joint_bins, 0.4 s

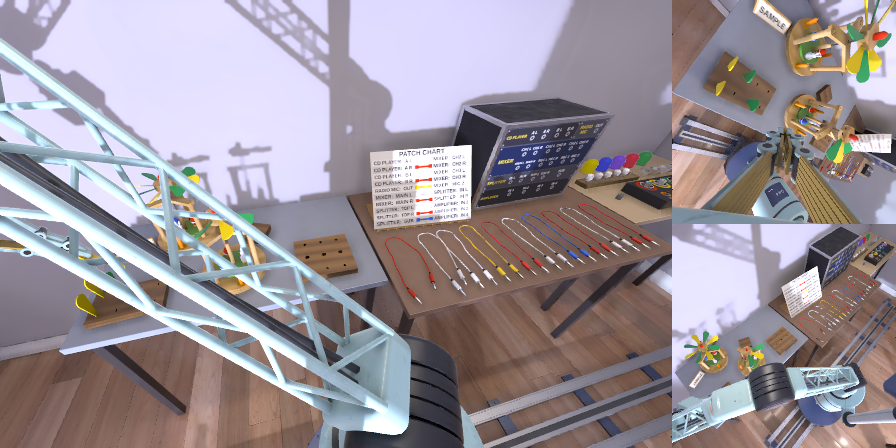R joints -24 44 77 -25 88 41, 780 187 273, -22 -56 -80, -9 -80 59, 1. Torso joints 42. Base. Camera 32 143 722, 48 -60 -64, -78 -62 0

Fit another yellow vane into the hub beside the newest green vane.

126 151 151 65 174 102 0 128 128 128 128
